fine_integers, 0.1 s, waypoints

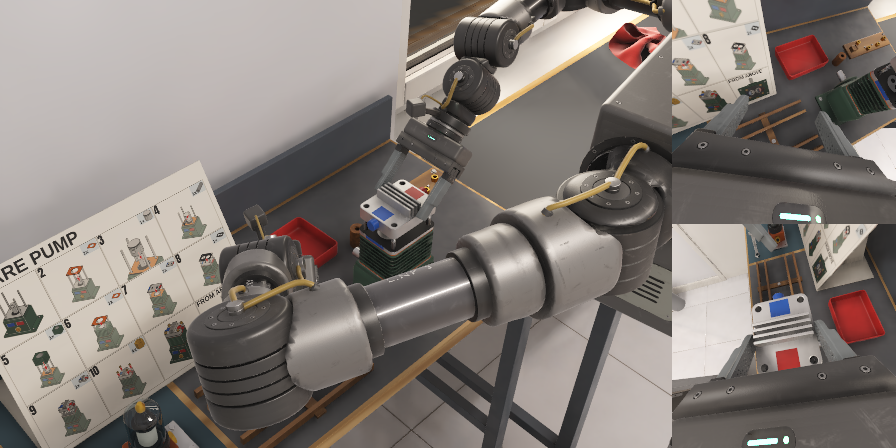R 451 36 227, 11 70 -70, 99 -15 0, 82. L 519 280 196, 48 -46 -75, -69 -72 0, 94. Camera -101 934 1128, 45 -59 -67, -79 -61 0
45078,3568,22706,-19051,-16358,-7944,8174,51886,28009,19604,25144,-10126,9545,9424

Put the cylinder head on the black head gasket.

45077,3535,21718,-19029,-16343,-7971,7180,51946,28049,19616,25121,-10167,9526,9424
